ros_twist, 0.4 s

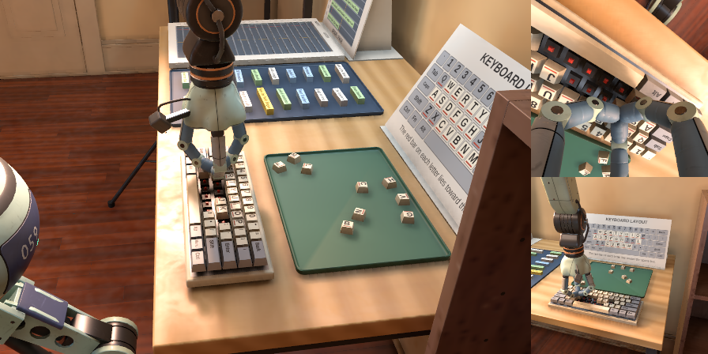R 319 57 35, 0 0 -100, -12 99 0, 0, tips 0 -8 133, 6 4 134, -7 4 133. Base. Camera 325 -637 480, 8 83 -55, 100 -9 1

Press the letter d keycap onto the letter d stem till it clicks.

twist: {linear: {x: 0.002, y: 0.002, z: 0.013}, angular: {x: 0.00, y: 0.00, z: -0.22}}
gripper: {position: 0.000}
thumb: {thumb_x: 0.000, thumb_y: 0.019, thumb_z: -0.011}
index: {index_x: -0.026, index_y: -0.016, index_z: -0.017}
middle: {middle_x: 0.026, middle_y: -0.015, middle_z: -0.019}
cmd_vel: {linear: {x: 0.000, y: 0.000}, angular: {z: 0.000}}
